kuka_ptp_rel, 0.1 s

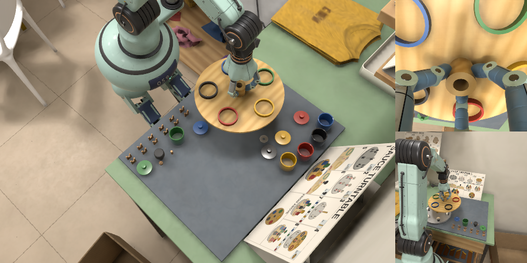R joints -5 2 111 -2 57 23, 389 34 185, 0 -1 -100, 96 -28 0, 29, tips 0 -22 146, 20 12 146, -19 12 146. Torso joints 172. Base. Camera 797 -463 1171, -36 27 -89, 71 70 -7

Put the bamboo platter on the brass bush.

PTP_REL {A1 -2.58, A2 -0.75, A3 1.25, A4 -0.43, A5 -0.36, A6 3.86}
GRIP(14.1)
